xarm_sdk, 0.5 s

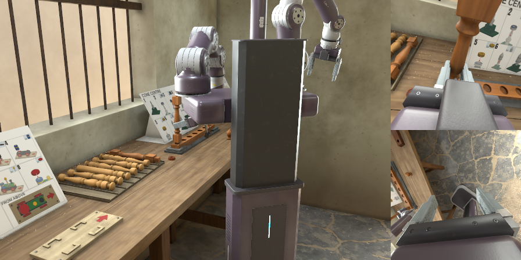R 176 -405 1212, 27 -1 -96, -71 -68 -19, 94. L 495 161 957, 62 71 -33, 76 -65 1, 28. Base. Camera -1155 486 1378, 94 -23 -26, -25 -97 -1
right.set_servo_cartesian([176.0, -405.2, 1212.3, -169.0, -11.0, -48.4])
right.set_gripper_position(850)
left.set_servo_cartesian([494.7, 160.9, 956.7, 178.8, -71.0, 50.3])
left.set_gripper_position(252)
base.move(0.0, 0.0, 0.0)

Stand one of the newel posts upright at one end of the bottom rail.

right.set_servo_cartesian([175.3, -405.4, 1212.4, -169.0, -11.0, -48.4])
left.set_servo_cartesian([494.2, 160.6, 945.5, 178.7, -71.1, 50.4])
left.set_gripper_position(0)
